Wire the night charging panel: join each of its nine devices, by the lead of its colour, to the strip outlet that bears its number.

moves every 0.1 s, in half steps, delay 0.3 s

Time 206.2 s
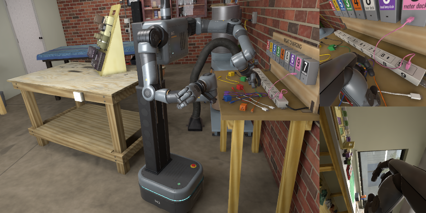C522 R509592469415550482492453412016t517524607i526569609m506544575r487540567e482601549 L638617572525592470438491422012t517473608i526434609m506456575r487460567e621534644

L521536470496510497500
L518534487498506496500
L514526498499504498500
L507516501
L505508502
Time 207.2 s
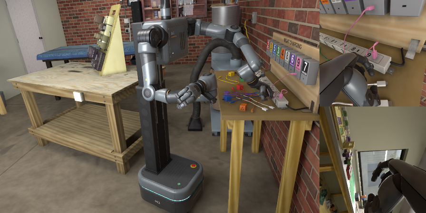C522 R509592469415550482492453412016t517524607i526569609m506544575r487540567e482601549 L645629553523589461425491434012t517473608i526434609m506456575r487460567e616542632

L509526505
L512536506
L512536506
L509530505
L504524503
L500518500
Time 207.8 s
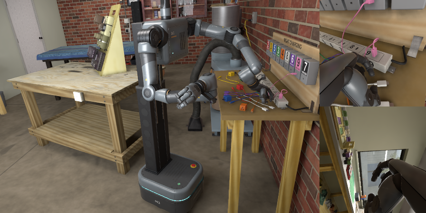C522 R509592469415550482492453412016t517524607i526569609m506544575r487540567e482601549 L647635554523589461425491434012t517473608i526434609m506456575r487460567e616545631

L500514500
L499510503
hold
hold
L500506500t498497500i500503500
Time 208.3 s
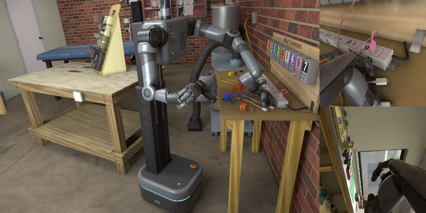C522 R509592469415550482492453412016t517524607i526569609m506544575r487540567e482601549 L648640554523589461425491434012t518473608i526434609m506456575r487460567e614548630

L500504500t498495500i499505500
hold
Lt499496500i500505500
Li500505500
Li500505500
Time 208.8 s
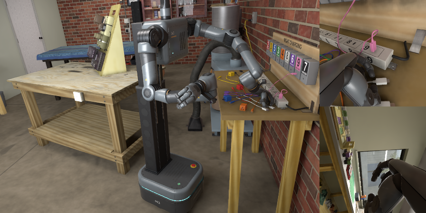C522 R509592469415550482492453412016t517524607i526569609m506544575r487540567e482601549 L648640554523589460425490434008t518471608i525437609m506456575r487460567e614548630

Lt499498500i500505500
Lt499497500i500505500
Lt499499500i500503500
Lt499497498i500504498m500500499r500500499
Lt500493497i500506496m500500497r500500497
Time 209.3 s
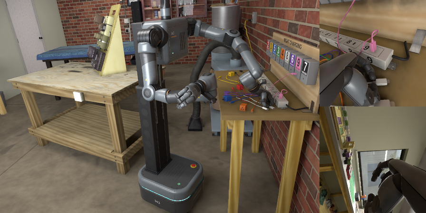C522 R509592469415550482492453412016t517524607i526569609m506544575r487540567e482601549 L648640554523589461425490434001t519468608i525444609m506456575r487460567e614548630

Lt500491496i499508495
Lm500500497r500500497
Li499508496m500500497r500500497
L498500501t501491496i499509495m500500497r500500497
L500498500m500500497r500500497
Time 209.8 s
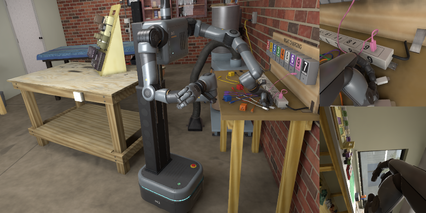C522 R509592469415550482492453412016t517524607i526569609m506544575r487540567e482601549 L648641554523589461425491434000t518464607i524448608m506456572r487460564e614549630

L500492500t501490496i499510494m500500497r500500497
L497484499t501493497i500507496m500500497
L494474501t501495498i500504498m500500497r500499497
L490464503t501497499i500503499m500500497
L486454502t501496499m500499498
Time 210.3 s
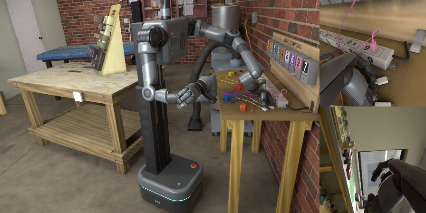C522 R509592469415550482492453412016t517524607i526569609m506544575r487540567e482601549 L648640554523589461425491434000t517462606i524451607m506456568r487460560e614548630

L490468503i500504498r500499499
L496488500t501494498i500505497r500499500
Lt501493497
L500500500i499506496m500500501r500500501
L502500499t501496498i500503498m500500502r500500502
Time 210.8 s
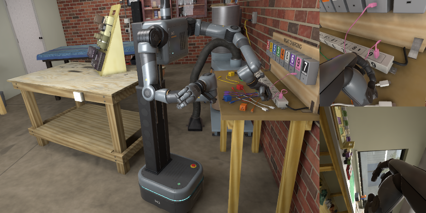C522 R509592469415550482492453412016t517524607i526569609m506544575r487540567e482601549 L645631555523589461425491434000t517461607i524451608m506455565r487458557e617543633

L500498496503500501500t501504500i501494500m500501505r500501505
L499496489t500512502i501485501m500501508r500501505
L499494485504500503500t500514501i502483501m500501508r500501506
L501494484505500502500t500510501r500501505
L501494484505500502500
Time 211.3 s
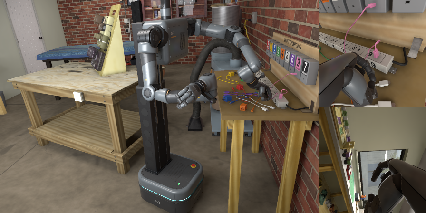C522 R509592469415550482492453412016t517524607i526569609m506544575r487540567e482601549 L645631554523590462425491434000t517462606i524448608m506456568r487459561e617543632

L502494486505500502500
L501494488i500501500
L501496493i500501500
hold
L500500500501500502500
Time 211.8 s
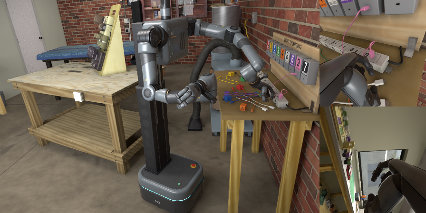C522 R509592469415550482492453412016t517524607i526569609m506544575r487540567e482601549 L646630550521592466425493434012t517474608i526433609m506457575r487460567e615543628

hold
L498500501500500500500
Lt500499500
L500500500
L501504502499498498500
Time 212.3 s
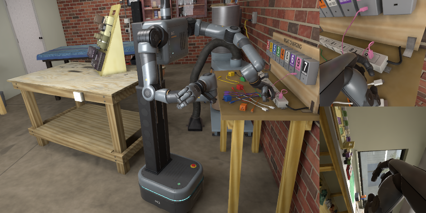C522 R509592469415550482492453412016t517524607i526569609m506544575r487540567e482601549 L646629550520592467425493434012t517474608i526434609m506457575r487460567e614543627

L503510505497496499500
L503520512495492498500
L507532519494486496500
L507536519494486496500
L507534514495488498500
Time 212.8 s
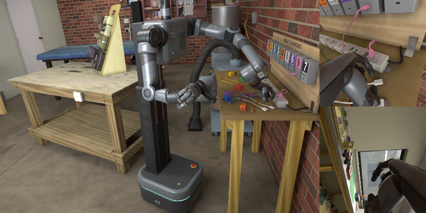C522 R509592469415550482492453412016t517524607i526569609m506544575r487540567e482601549 L646631551523591465427492432011t517473608i526434609m506457575r487460567e614544627

L504528509
L502522504499498498500
L500516500
L498512501
hold
